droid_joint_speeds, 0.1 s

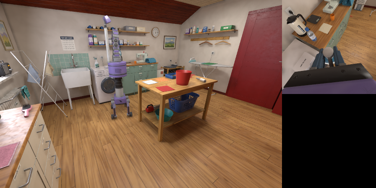R joints -6 1 4 30 108 -13 92, 547 -98 491, 59 -45 -67, -59 -81 1, 30. Torso joints 183. Base. Camera -2303 122 553, 90 -23 -38, -25 -97 -1

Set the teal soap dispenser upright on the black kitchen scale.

[-0.01, 0.00, 0.00, 0.00, 0.00, 0.00, 0.00, 0.84, 0.000, 0.183, -0.197, 0.17]
